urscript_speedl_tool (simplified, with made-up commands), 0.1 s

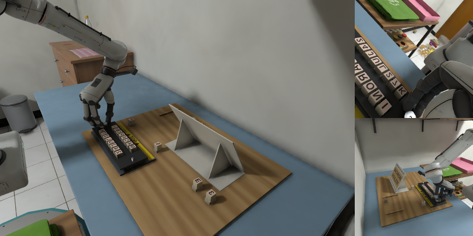R -308 455 764, 1 100 -1, -57 0 -82, 19, tips 20 43 176, 34 83 178, 9 84 178, -14 58 83, -30 58 76. Base. Camera 511, 0 49 87, 100 0 0

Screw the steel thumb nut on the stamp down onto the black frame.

speedl(in_tool([-0.003, 0.002, 0.002, -0.01, 0.02, 1.94]), a=5)
rq_move(248)
set_thumb([0.000, 0.000, 0.000])
set_index([0.000, 0.000, 0.000])
set_middle([0.000, 0.000, 0.000])
set_ring([0.000, 0.000, 0.000])
set_little([-0.003, 0.006, -0.017])
set_base([0.000, 0.000, 0.00])
